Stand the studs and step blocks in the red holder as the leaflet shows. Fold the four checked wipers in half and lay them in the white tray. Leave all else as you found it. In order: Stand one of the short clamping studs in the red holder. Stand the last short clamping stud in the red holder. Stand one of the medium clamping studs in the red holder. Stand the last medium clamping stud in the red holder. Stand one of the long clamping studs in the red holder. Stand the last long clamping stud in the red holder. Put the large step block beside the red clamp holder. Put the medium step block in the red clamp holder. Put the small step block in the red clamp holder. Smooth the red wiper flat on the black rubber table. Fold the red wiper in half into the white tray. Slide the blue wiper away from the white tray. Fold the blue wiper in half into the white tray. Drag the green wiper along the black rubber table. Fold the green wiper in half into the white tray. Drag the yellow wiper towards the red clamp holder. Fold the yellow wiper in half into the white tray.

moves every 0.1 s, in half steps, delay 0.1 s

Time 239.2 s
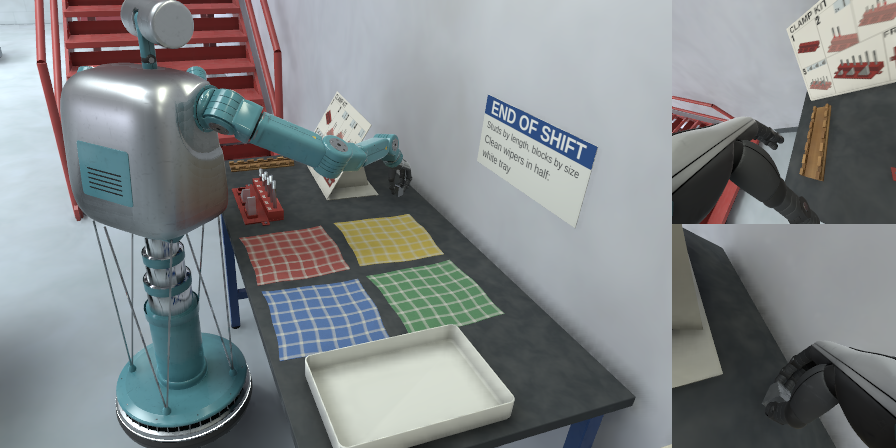C529 R557691664501600501570499572026t515525624i522565625m504566625e501633586 L402658711500600500456500410096t515512623i521394624m504394625e328647694

R461462481499492501500
R446468476499488501500
R435472473500486500500
R426476473500484500500
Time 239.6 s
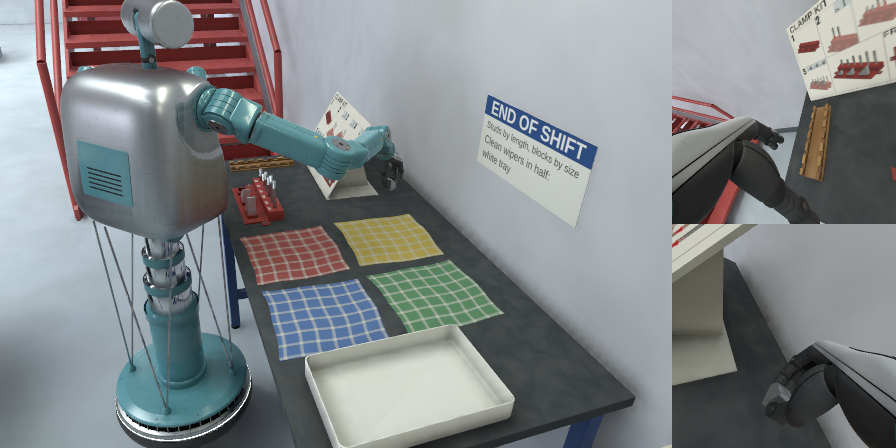C529 R549685660501600500565500576026t515525624i522565625m504566625e503630578 L402658711500600500456500410096t515512623i521394624m504394625e328647694

R421478472501482501500
R418480472500482503500
R418480472499482501500
R418480472499482501500
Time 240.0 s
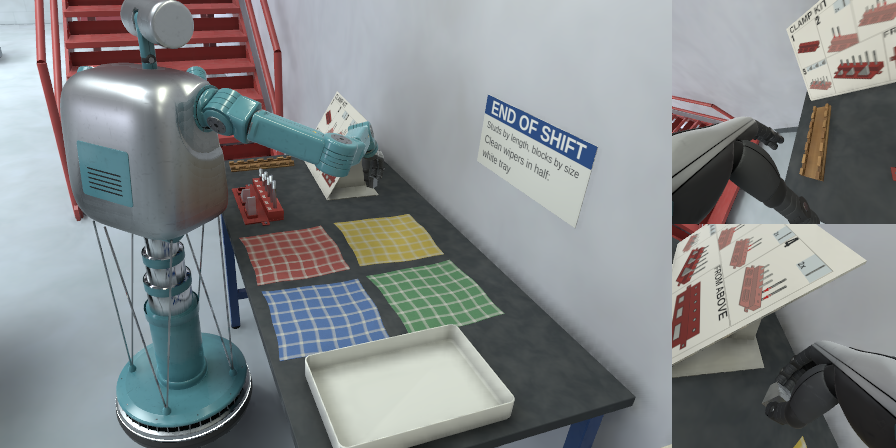C529 R532680654501600500555499583026t515525624i522565625m504566625e503623564 L402658711500600500456500410096t515512623i521394624m504394625e328647694

R418480472500480503500
R418480472500480503500
R419480474500482500500t503516496i499490497m500495498
R419480479500482500500
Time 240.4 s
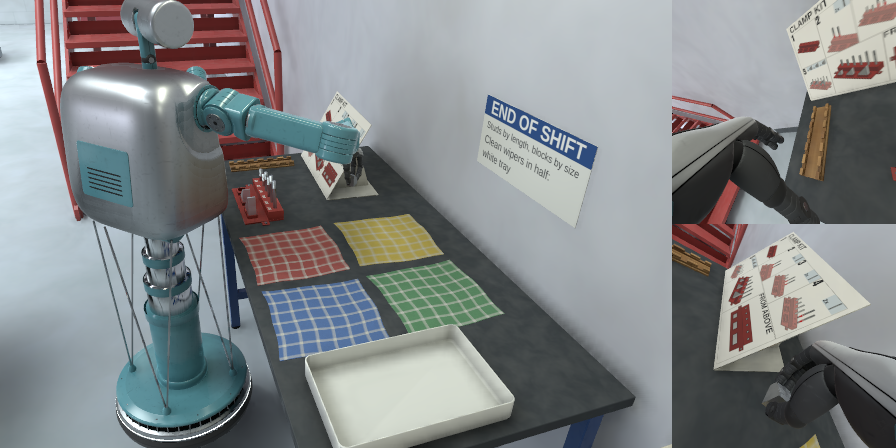C529 R515676648501600500543500590026t515525624i522565625m504566625e504612556 L402658711500600500456500410096t515512623i521394624m504394625e328647694

R420482489499480501500
R422484501499480501500
R424484515500480500500
R424484529501478501500
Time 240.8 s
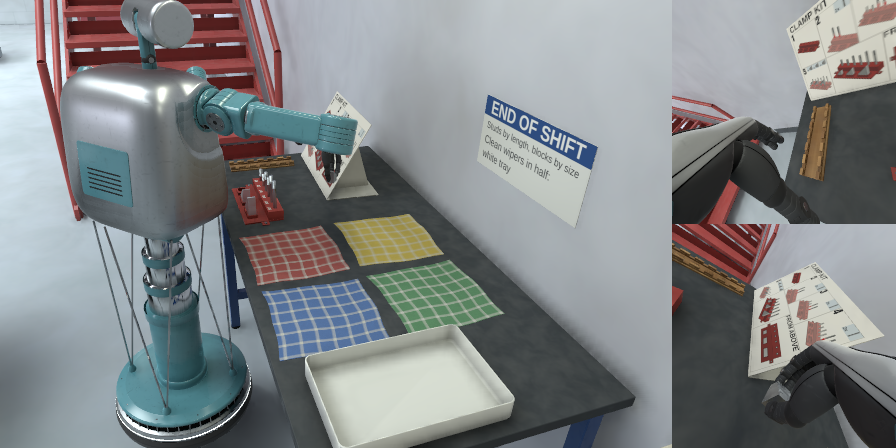C529 R498673647501600500530500595025t516525624i521565625m504566625e503606554 L402658711500600500456500410096t515512623i521394624m504394625e328647694

R425486539500476503500
R427488545499476501500e501576548
R427488548500476500500e499572558
R424488548500478500500e496568566
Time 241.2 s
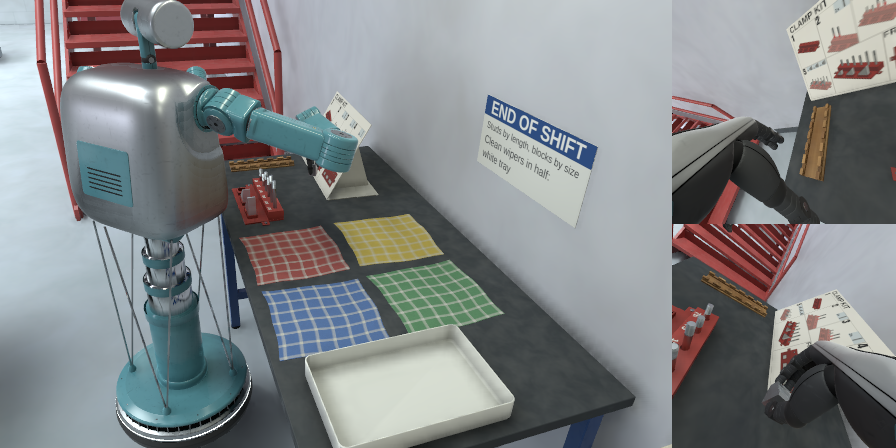C529 R483670655500600500514500599025t516525624i521565625m504566625e504618561 L402658711500600500456500410096t515512623i521394624m504394625e328647694

R424488545500478500500
R426488543500478500500t501516496
R426492541500478500500
R423494535500480500500
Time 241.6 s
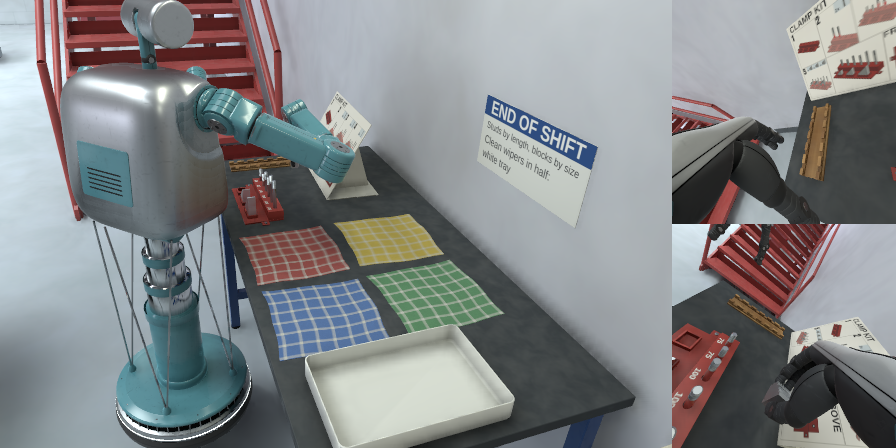C529 R467668664501600500497500600025t516525624i521565625m504566625e502632575 L402658711500600500456500410096t515512623i521394624m504394625e328647694

R422496528501482501500
R423500519501484501500
R423502514500484500500
R422504509500486500500
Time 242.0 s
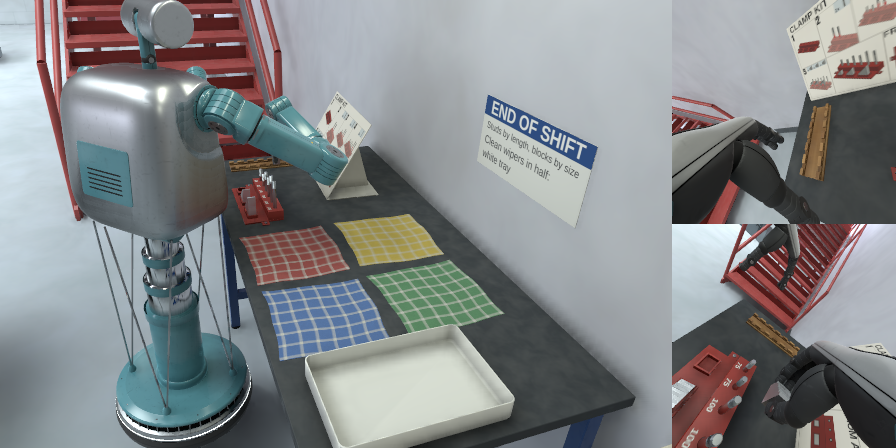C529 R451668670500600500484500599025t515525624i521565625m504566625e497640589 L402658711500600500456500410096t515512623i521394624m504394625e328647694

R422504509500486500500
R423506508500486500500
R425506507500488500500
R433512507501488501500
